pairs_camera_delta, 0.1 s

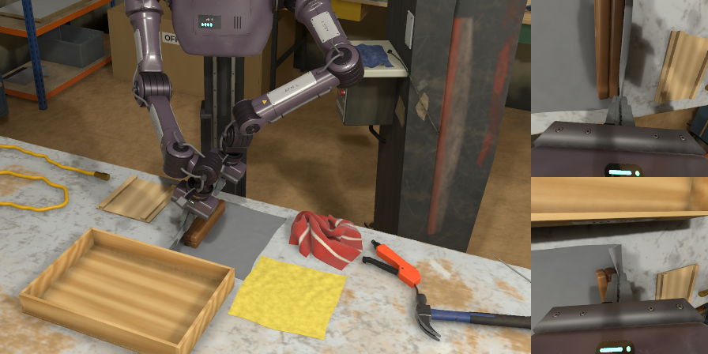R -216 129 1763, -34 73 59, -87 -49 10, 2. L -146 38 1915, -34 73 60, -86 -49 11, 2. Base. Camera 1114, 3 -85 -53

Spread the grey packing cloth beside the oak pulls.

R: position x=+7 y=+3 z=-1 rotation rx=+0.2 ry=-0.5 rz=+0.9 grip=+2 | L: position x=+7 y=+4 z=-1 rotation rx=+0.7 ry=-0.8 rz=+1.3 grip=+2 | base forward=+0 left=+0 turn_left=+0.0
